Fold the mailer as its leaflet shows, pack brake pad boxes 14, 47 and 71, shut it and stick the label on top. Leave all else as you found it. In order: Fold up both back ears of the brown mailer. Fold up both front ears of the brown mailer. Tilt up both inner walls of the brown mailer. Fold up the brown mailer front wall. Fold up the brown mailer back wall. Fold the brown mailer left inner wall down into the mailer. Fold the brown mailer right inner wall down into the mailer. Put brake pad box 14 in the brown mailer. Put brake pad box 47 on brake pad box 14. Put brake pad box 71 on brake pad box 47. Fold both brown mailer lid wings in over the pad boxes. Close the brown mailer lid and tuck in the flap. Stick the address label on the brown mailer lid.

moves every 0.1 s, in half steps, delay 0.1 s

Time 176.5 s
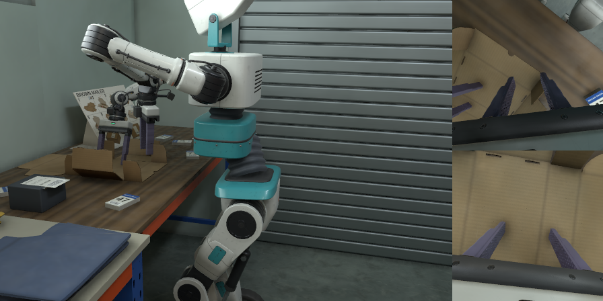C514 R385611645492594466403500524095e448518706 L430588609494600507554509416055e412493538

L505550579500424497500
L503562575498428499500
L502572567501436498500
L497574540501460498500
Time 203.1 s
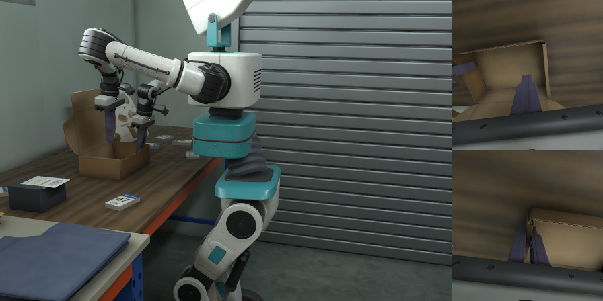C514 R411606662485599504475500403009e460518719 L394579617493598516474514404000e411497534

L496518615526502492500
L500520616525502494500e493538562
L503520615522502494500
L506522615521502496500
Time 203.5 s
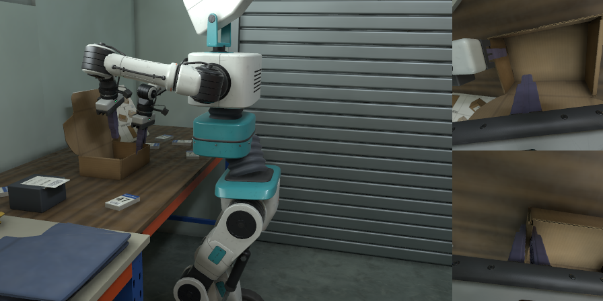C514 R411606662485599504475500403009e460519719 L393582642501594534474533409000e408506547

L505526609520502497500
L502532577516500499500
L500536543510500500500
L499526517
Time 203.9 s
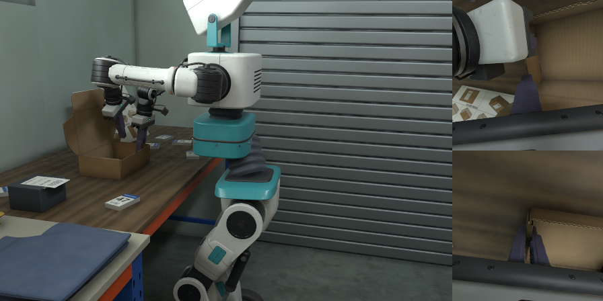C514 R411606662485599504475500403009e460519719 L394588664504589546474545415000e409515561

hold
hold
hold
L497502500
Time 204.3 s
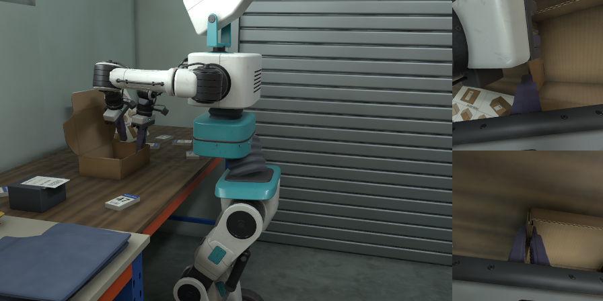C514 R411606662485599504475500403009e460519719 L395591666504588548474547416000e409518562

hold
R501518498 L498512499
R501524498 L498530496
R503530500 L496544492
R503534500 L494556488
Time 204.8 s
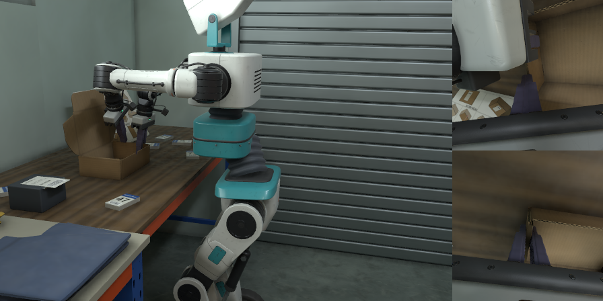C514 R411606662485599504475500403009e460519719 L395592666504588548474547416000e409519562

R503536500 L498564486
R503532500 L497560488
R503530500
hold
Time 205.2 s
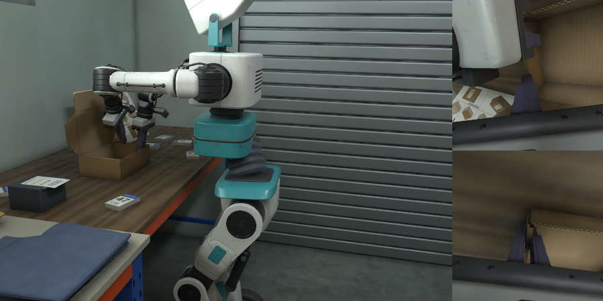C514 R411608661484599504475500403010e460520719 L394593666504585552474551418000e409521560

hold
hold
R503514500498500496523 L499540492
R503504500 L500520497
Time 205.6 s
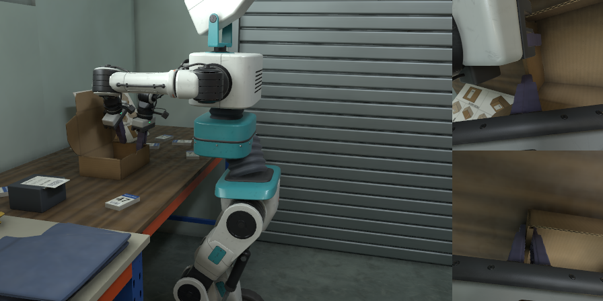C514 R411609661485599504475500403009e460520719 L394593666505585552474551418000e409521560

R503498500 L500504500
R501492498 L500492503
R500490500 L500490503
hold
